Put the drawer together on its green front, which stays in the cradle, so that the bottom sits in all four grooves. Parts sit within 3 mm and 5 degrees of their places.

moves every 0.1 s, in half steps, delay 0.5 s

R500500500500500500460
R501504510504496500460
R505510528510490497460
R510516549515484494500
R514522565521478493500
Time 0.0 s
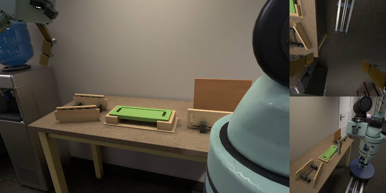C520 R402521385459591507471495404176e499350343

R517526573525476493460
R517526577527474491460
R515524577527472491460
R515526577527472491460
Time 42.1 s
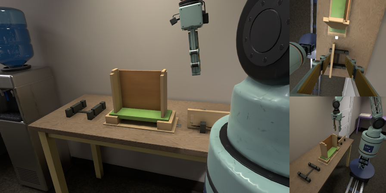C520 R556538435515599494532501595060e549352379

R540574467493500479500
R522562481
R507542491497498494500
R500520496
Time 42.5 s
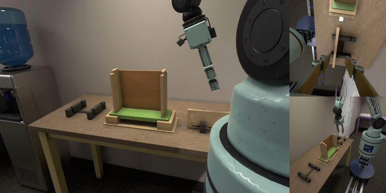C520 R572552425536592488531500595060e546360394

hold
R500500498
hold
R500512498500500500480
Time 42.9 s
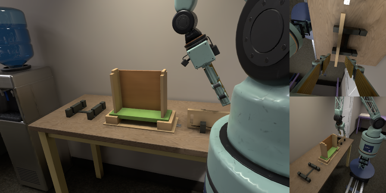C520 R579565419547587485531500595060e542374413

R500530498
R500554500
R500572500
R500580500
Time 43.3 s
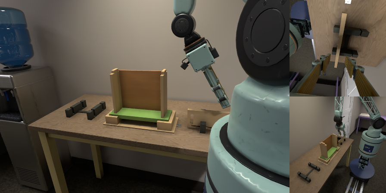C520 R579567419548587484531500595060e541377416

R500576500
R500560500
R500544502502500502500
R498530502502500502460
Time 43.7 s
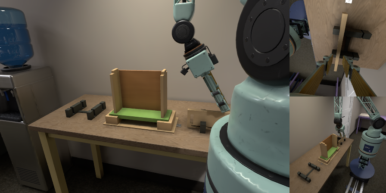C520 R579574419548586484531500595040e540382422

hold
R500504500
hold
hold
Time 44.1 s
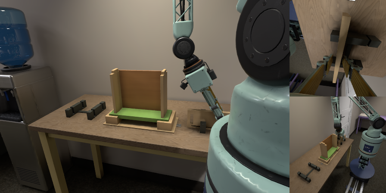C520 R579590419548586484531500595040e538399437

hold
hold
hold
R500486500
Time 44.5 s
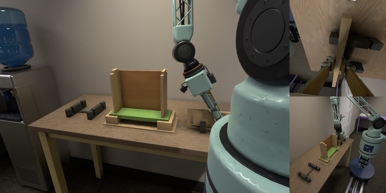C520 R579592419548586484531500595015e538401438

R500470500
R500458500
R500458500
R498456500
R498456500
R500448500
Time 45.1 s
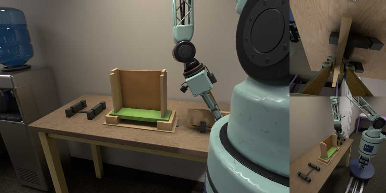C520 R579591419548586484531500595014e538400438

R502442500
R500442498
R500452500
R500472500
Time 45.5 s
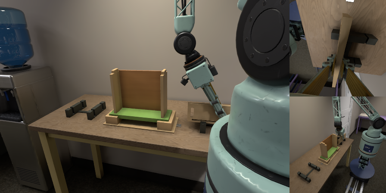C520 R579583419547587485531500595014e539391431

hold
hold
hold
R494480515508500497500
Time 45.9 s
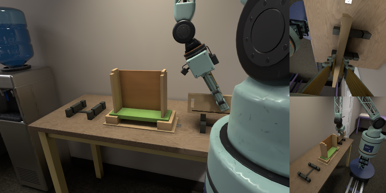C520 R579571419547587485531500595014e541380420

R485460530518500496500
R475436543527500491500
R472426554535500488500
R469418560537500486500
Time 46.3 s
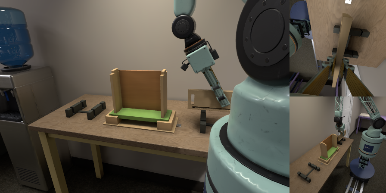C520 R579568419548587484531500595014e541378417

R467418560539500485500
R465420561539500485500
R462422557538500483500
R456430552538498483500
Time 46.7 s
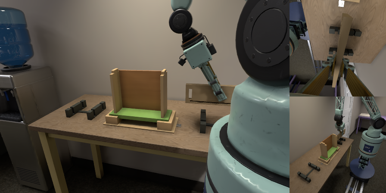C520 R576559426551586496531486594014e536369405

R447440547538500481500
R436448540540500483500
R427458533538500483500
R418466524539498485500
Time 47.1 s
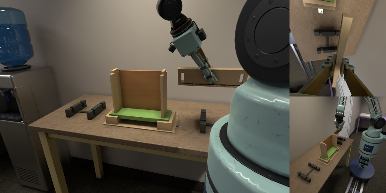C520 R570544436558580515530462588014e530362394

R410472519539498487500
R403480512539498487500
R398486506539496487500
R393494501539496487500
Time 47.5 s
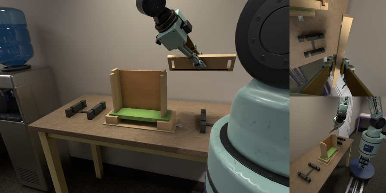C520 R559531446566567535525437574014e518361387

R391496497539498487500
R387498499537500486500
R387498499539500485500
R387498499539500485500
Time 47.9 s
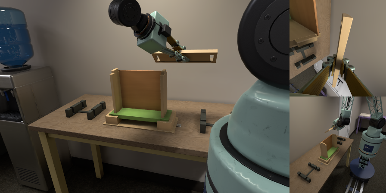C520 R539525450571547553517416551014e490371387

R391500499539498485500
R407516501533498488500
R432536500525496491500
R466548500513496494500
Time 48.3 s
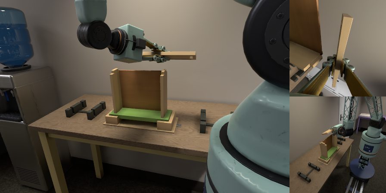C520 R516523450574524563509404527014e463388385

R490548501
R502530502
R504512502498500500500
hold
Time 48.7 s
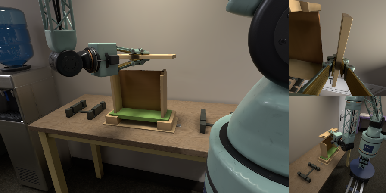C520 R495525449575502566501400502014e442408385

hold
hold
R500500500
R500506500
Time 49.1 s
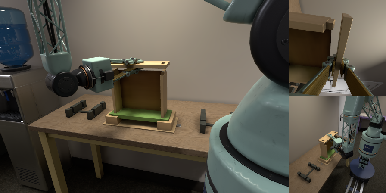C520 R491533449574497567499400498014e437417387

R500516498
R500524500
R500524500
R500524500
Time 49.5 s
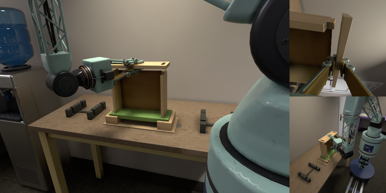C520 R492533449574498567499400498014e438417387

R500522500
R500518500
hold
R500504500498500502500
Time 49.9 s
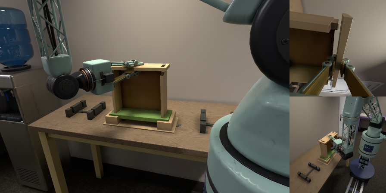C520 R492536449574498567499400498014e436420388

hold
hold
R500504500502500500512
hold
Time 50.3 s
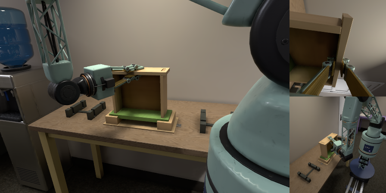C520 R492540449574497567498400498014e434424389

hold
hold
hold
hold
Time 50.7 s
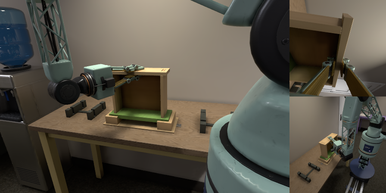C520 R492540449574498567499400499014e434423389

R493500493500500500529
R478500481
R457500463
R439502447
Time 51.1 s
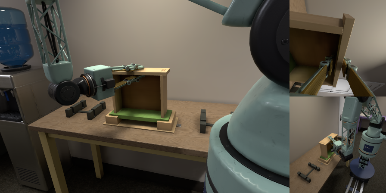C520 R492540449574498567499400498026e434424389

R430502436
R424502433
R424502433
R428500436
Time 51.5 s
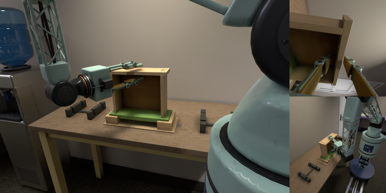C520 R489540447574498567499400498055e433424387

R439500445
R455500459
R471502475
hold
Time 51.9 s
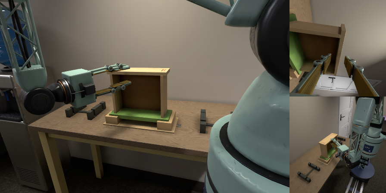C520 R474541434574498567499400499055e424425373

hold
R500498502
hold
hold
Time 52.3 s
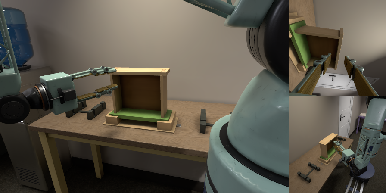C520 R462541423574498567499400498055e418426359

hold
hold
hold
hold
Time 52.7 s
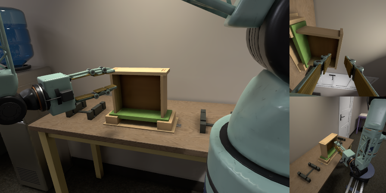C520 R462541422574498567499400498055e418426359

hold
hold
hold
hold
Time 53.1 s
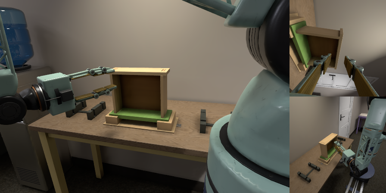C520 R462541422574498567499400498055e418426359

hold
hold
hold
hold
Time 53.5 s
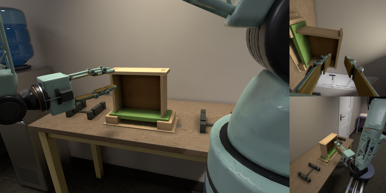C520 R462541422574498567499400498055e418426359

done
